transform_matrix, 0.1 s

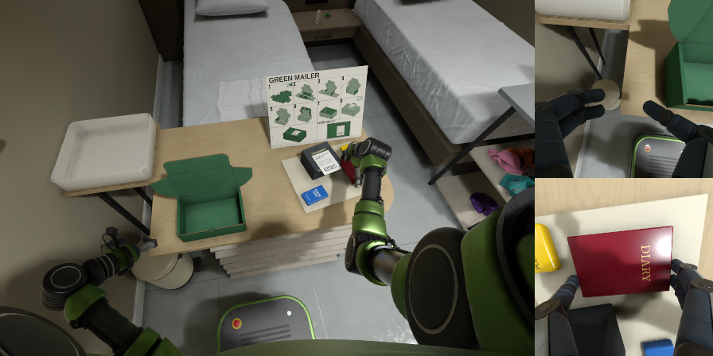R 590 -449 24, 2 -12 -99, -99 -14 0, 123, tips 0 -71 145, 12 69 146, -12 70 146. L 398 346 125, 64 7 -76, 4 -100 -7, 46, tips 0 33 130, 12 -31 130, -12 -31 131. Base. Head -10 58. Camera 101 -13 864, 52 -9 -85, -17 -98 0
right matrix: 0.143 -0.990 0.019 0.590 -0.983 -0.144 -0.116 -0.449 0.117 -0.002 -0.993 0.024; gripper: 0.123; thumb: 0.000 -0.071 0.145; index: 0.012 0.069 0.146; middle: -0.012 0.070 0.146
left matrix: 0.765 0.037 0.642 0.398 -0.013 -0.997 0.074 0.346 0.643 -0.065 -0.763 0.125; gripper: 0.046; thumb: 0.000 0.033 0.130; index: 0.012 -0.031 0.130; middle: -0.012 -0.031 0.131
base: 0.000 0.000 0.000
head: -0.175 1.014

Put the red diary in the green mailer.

right matrix: 0.142 -0.990 0.019 0.590 -0.983 -0.144 -0.116 -0.449 0.117 -0.002 -0.993 0.025; gripper: 0.105; thumb: 0.000 -0.044 0.150; index: 0.012 0.048 0.151; middle: -0.012 0.047 0.151
left matrix: 0.766 0.037 0.642 0.398 -0.013 -0.997 0.074 0.346 0.643 -0.065 -0.763 0.125; gripper: 0.047
head: -0.173 1.014
